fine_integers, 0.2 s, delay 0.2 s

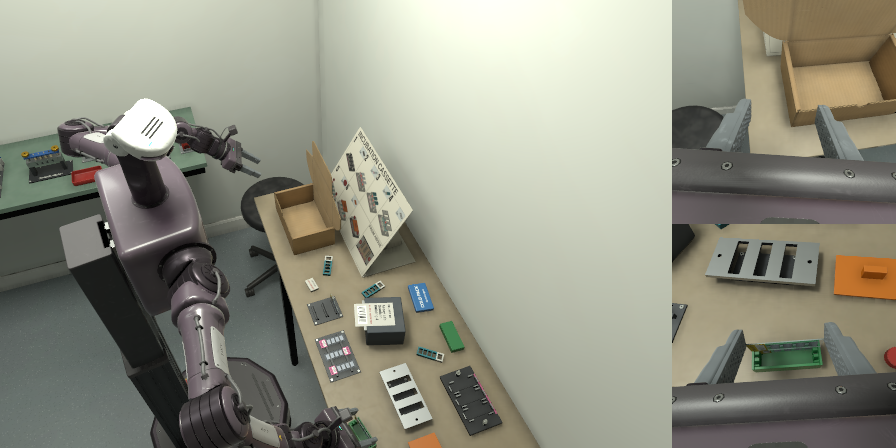R 321 -495 937, 76 5 -64, 7 -100 0, 75. L 409 399 1049, 72 -26 -64, -34 -94 0, 61. Base. Camera 42 -898 2236, 31 59 -75, 89 -46 0
32089,-49544,93670,-28207,-1052,-13156,7510,40949,39865,104892,26766,-4680,12552,6114,0,0,0

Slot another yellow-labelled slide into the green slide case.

32075,-49559,92287,-27698,-597,-12830,7163,40932,39896,104889,26759,-4671,12548,6114,13,-17,-2
